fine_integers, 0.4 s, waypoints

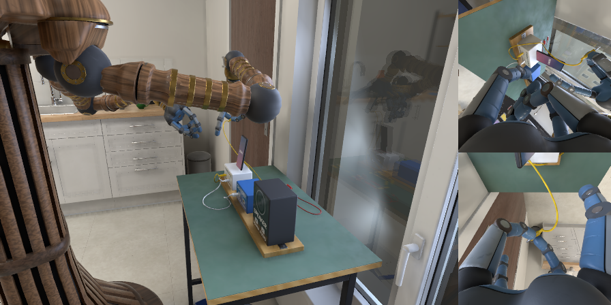R 715 2 1076, 20 34 -92, -41 88 24, 1, tips 0 -10 163, 116 0 177, 0 11 162, -116 0 177. L 568 65 1028, 39 -70 -59, 92 27 29, 0, tips 0 -33 117, 23 0 179, 0 4 156, -22 0 179. Base. Camera -67 -1021 1369, 57 75 -33, 80 -60 0
71467,227,107612,-5532,27815,4382,146,0,-973,16298,11561,23,17656,-36,1133,16247,-11627,-9,17652,56846,6529,102796,14668,16873,-3892,0,0,-3333,11728,2255,-34,17893,17,434,15590,-2179,-12,17877,0,0,0

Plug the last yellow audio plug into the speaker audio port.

65123,2743,102731,-92,29002,9652,0,0,-434,15856,11566,22,17650,-37,114,15473,-11647,-9,17661,56855,6526,102797,14671,16875,-3888,0,0,-3239,11756,2254,-37,17893,13,881,15252,-2187,19,17841,0,-1,3
